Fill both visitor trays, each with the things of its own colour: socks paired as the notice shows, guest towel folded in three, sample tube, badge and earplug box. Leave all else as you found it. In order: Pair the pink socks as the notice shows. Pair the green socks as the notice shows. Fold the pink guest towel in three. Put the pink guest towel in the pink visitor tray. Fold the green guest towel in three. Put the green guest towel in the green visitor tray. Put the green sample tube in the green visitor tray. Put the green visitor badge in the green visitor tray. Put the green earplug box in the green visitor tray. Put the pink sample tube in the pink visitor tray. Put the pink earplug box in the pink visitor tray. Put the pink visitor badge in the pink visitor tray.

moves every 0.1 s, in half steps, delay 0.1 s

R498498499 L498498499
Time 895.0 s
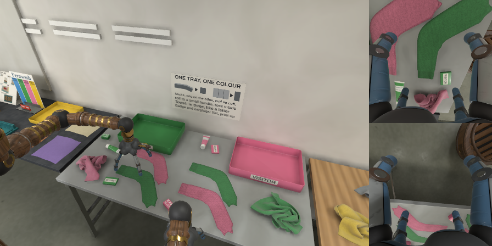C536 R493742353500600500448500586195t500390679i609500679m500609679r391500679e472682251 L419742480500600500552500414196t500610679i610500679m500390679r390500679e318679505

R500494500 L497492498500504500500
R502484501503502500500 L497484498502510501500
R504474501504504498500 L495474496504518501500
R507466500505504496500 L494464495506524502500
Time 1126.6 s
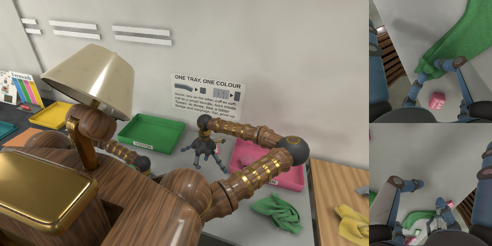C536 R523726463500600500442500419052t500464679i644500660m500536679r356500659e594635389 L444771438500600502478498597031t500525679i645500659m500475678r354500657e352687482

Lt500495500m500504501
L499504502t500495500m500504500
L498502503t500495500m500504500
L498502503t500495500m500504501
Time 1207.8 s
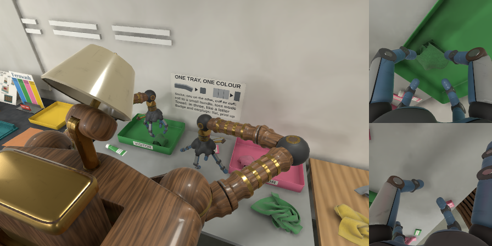C536 R522726463500600500442500419052t500464679i644500660m500536679r356500659e594635389 L447744559508600495407509535096t500558679i558500678m500442679r443500679e366658491

L492464497505500511500e514466505
L495472496504500508500
L495480496504500505500
L497488498
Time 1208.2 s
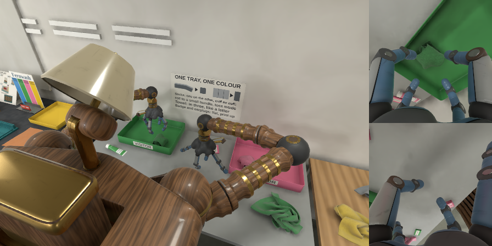C536 R523727463500600500442500419052t500464679i644500660m500536679r356500659e594635389 L445737559501600500406501535096t500558679i558500678m500442679r443500679e366651491

hold
hold
L487490488t500503500i503500500m500497500r497500500
L472480477t500509500i509500500m500491500r491500500
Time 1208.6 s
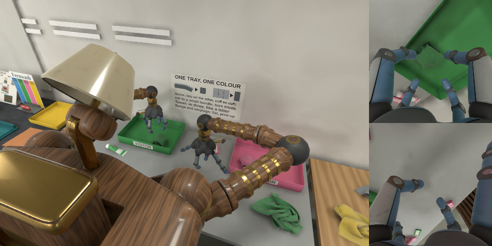C536 R522727463500600500442500419052t500464679i644500660m500536679r356500659e594635389 L445736559501600500406501535096t500558679i558500678m500442679r443500679e366650491

L455468467t500514500i514500500m500486500r486500500
L444462457t500517500i517500500m500483500r482500500
L435458453t500518500i518500500m500482500r481500500e435468480
L432456451t500514500i515500500m500485500r485500500
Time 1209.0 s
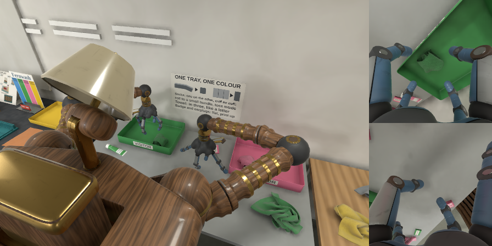C536 R522726463500600500442500419052t500464679i644500660m500536679r356500659e594635389 L434729551501600501406501535127t500574679i573500679m500427679r427500679e353646488

L430456450499498502500t500508500
L428460450499494502500
L424470452497492500500e434476465
L419480451497490500500
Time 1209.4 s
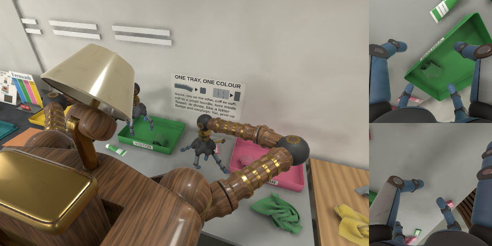C536 R522726463500600500442500419052t500464679i644500660m500536679r356500659e594635389 L419721541500600501405500532149t500584679i584500679m500416679r416500679e335638481

L416488452497486500500
L415496453497482500500
L414498455497482500500e436492452
L414498455497480500500e440490449
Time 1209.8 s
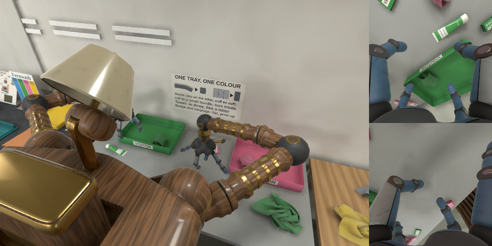C536 R522726463500600500442500419052t500464679i644500660m500536679r356500659e594635389 L400719531500600501402500521150t500584679i585500679m500415679r416500679e318635470

L417498455497480500500e441496448
L417498455499480502500e444494445
L417498455499480502500e446492441
L417498455497480500500e448494438
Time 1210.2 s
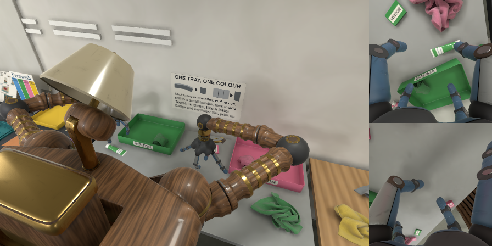C536 R522726463500600500442500419052t500464679i644500660m500536679r356500659e594635389 L381719521500600501400500505150t500584679i585500679m500415679r416500679e303632456

L417498455497480500500e451494435
L417498455499482502500e455496436
L417496455499482502500e458494432
L418498456500480500500e464496434
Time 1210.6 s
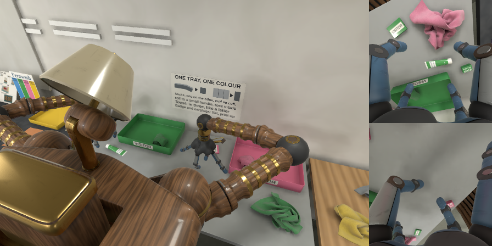C536 R522726463500600500442500419052t500464679i644500660m500536679r356500659e594635389 L362719512500600500400500490150t500584679i585500679m500415679r416500679e291631440

L429498461500482500500e471498442
L440498467499486502500e478496452
L456498473499490502500
L470498481499492502500
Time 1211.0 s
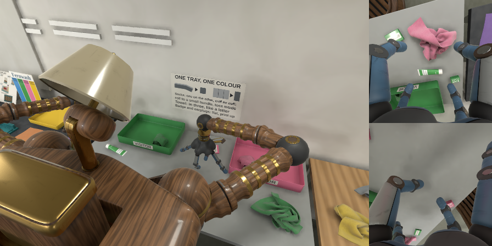C536 R522726463500600500442500419052t500464679i644500660m500536679r356500659e594635389 L347719504500600500402500478150t500585679i585500679m500415679r416500679e283629425

L485498489
hold
hold
hold
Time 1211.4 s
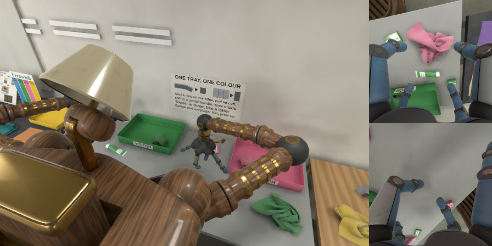C536 R522726463500600500442500419052t500464679i644500660m500536679r356500659e594635389 L344719503500600500403500476150t500585679i585500679m500415679r416500679e281629421

hold
hold
L502496497
hold
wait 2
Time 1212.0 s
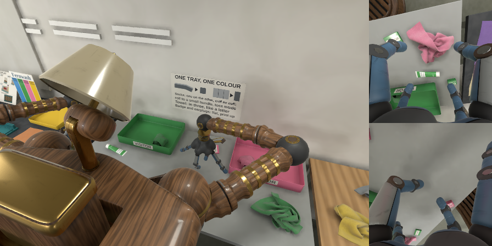C536 R522726463500600500442500419052t500464679i644500660m500536679r356500659e594635389 L344718503499600500403499476150t500585679i585500679m500415679r416500679e281629421

hold
L502498497 B500501500
L505498496
L505498496 B500502500
L508498496 B500504500
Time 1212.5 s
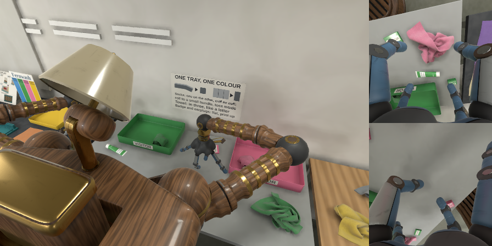C536 R522726463500600500442500419052t500464679i644500660m500536679r356500659e593635390 L344719503499600500403499476150t500585679i585500679m500415679r416500679e281629421

L509498494 B500505500
L509498494 B500505500
L510498493 B500505500
L513498492 B500506500
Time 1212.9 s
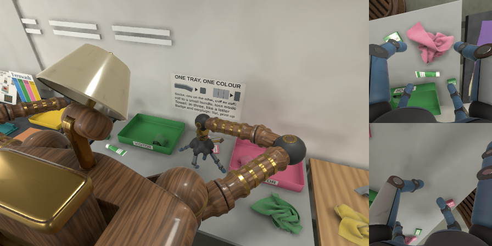C536 R520726464500600500442500419052t500464679i644500660m500536679r356500659e592635390 L344719503499600500403499476150t500585679i585500679m500415679r416500679e280629423

L516498492 B500507500
L516498492 B500508500
L516498492e506494512 B500509500
L516498492 B500509500
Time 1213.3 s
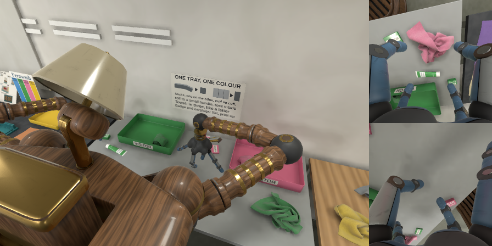C536 R517726465500600500442500419052t500464679i644500660m500536679r356500659e589635391 L344719503499600500403499476150t500585679i585500679m500415679r416500679e277629425

L519498491 B500510500
L523498489 B500511501
L523496489 B500511500
L521498491 B500511500
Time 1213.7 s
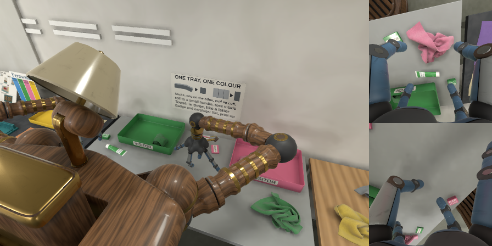C536 R513726467500600500442500419052t500464679i644500660m500536679r356500659e585635393 L344719503499600500403499475150t500585679i585500679m500415679r416500679e274628428

L525498489 B500512500
L525498489 B500513500
L525498489e507496515 B500514500
L527498487e508492516 B500514500
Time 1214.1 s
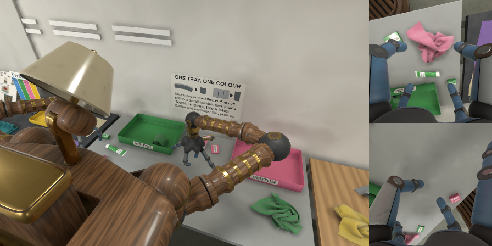C536 R508726469500600500442500419052t500464679i644500660m500536679r356500659e580635395 L344719503499600500403499475150t500585679i585500679m500415679r416500679e270628432

L527498487 B500515500
L528498488 B500515501
L528498488 B500515501
L529498487 B500515500
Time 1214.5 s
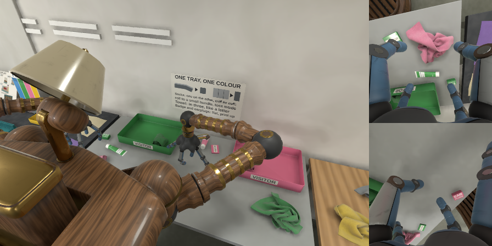C536 R501726471500600500442500419052t500464679i644500660m500536679r356500659e573635397 L343719503499600500403499475150t500585679i585500679m500415679r416500679e265627437

L531496485 B500516500
L531496485 B500516500
L529498487e514496522 B500517500
L532498486e514494522 B500517500
